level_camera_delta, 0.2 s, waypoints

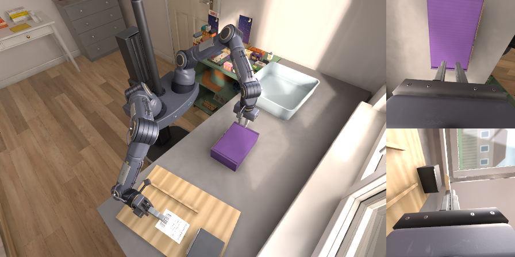R -163 809 197, 86 1 -51, 0 -100 -1, 0. L 223 767 639, 0 100 0, -78 0 62, 22. Base. Camera 953, -4 78 63, 100 5 0

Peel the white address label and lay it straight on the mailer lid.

R520490520500500500501 L499499499500500500500 B500500500
